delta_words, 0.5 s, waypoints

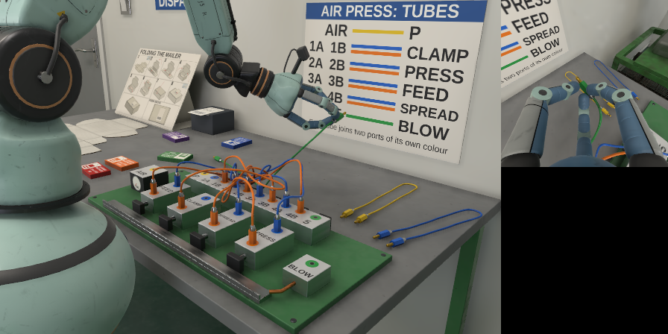R 174 209 915, 91 42 4, -19 50 -84, 11, tips 0 -17 147, 9 7 145, -11 5 145. Base. Camera 406, 0 34 94, 100 0 0

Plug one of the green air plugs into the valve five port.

R right 1 up 1 near 31 tipnear 24 ccw 22 tipright 6 close 11t500500500i490498495m511499495 B500500500
